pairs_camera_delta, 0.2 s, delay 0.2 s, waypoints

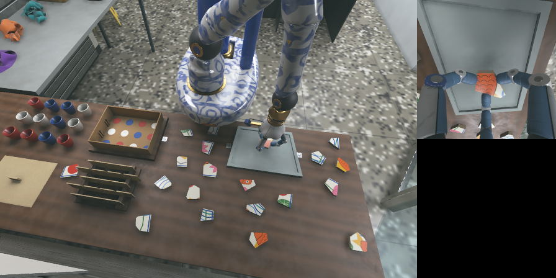R 231 20 821, 0 57 82, 66 -62 43, 36, tips 0 -26 132, 23 13 132, -22 12 132. Base. Camera 753, 0 -53 -85

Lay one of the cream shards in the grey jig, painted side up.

position x=-1 y=-7 z=+8 rotation rx=+0.3 ry=-0.1 rz=-0.1 grip=-14 thumb thumb_x=+0 thumb_y=+9 thumb_z=-4 index index_x=-14 index_y=-7 index_z=-6 middle middle_x=+13 middle_y=-4 middle_z=-7 | base forward=-1 left=+0 turn_left=+0.0
